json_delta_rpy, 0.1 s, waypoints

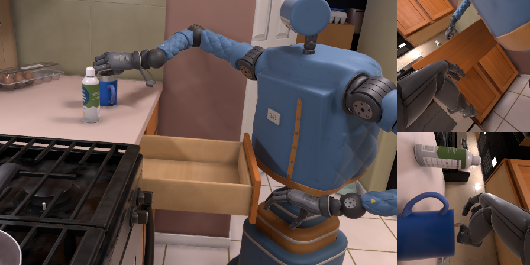R 618 -507 297, 56 -69 -45, 82 39 41, 11, tips 17 27 107, 26 66 109, 6 44 74, -13 40 66. L 267 144 -28, 26 -48 -84, -41 74 -54, 82, tips 17 3 123, 28 -95 125, 6 -96 125, -17 -96 121. Camera 1097 840 627, -54 -76 -36, -83 55 7

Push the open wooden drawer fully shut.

{"right": {"position": {"x": -12.0, "y": 5.3, "z": 30.3}, "rotation": {"roll": 0.0, "pitch": 0.0, "yaw": -0.1}, "thumb": {"thumb_x": -0.1, "thumb_y": -0.6, "thumb_z": 0.2}, "index": {"index_x": 0.2, "index_y": 0.1, "index_z": 0.0}, "middle": {"middle_x": 0.0, "middle_y": 0.0, "middle_z": -0.8}, "ring": {"ring_x": -0.3, "ring_y": 0.0, "ring_z": -0.6}}, "left": {"position": {"x": -0.6, "y": 0.1, "z": 0.0}, "grip": 0.84, "thumb": {"thumb_x": 0.1, "thumb_y": 0.1, "thumb_z": 0.0}, "index": {"index_x": -0.4, "index_y": 1.1, "index_z": 0.1}, "middle": {"middle_x": 0.0, "middle_y": 0.1, "middle_z": 0.0}, "ring": {"ring_x": -0.2, "ring_y": 0.3, "ring_z": 0.3}}}
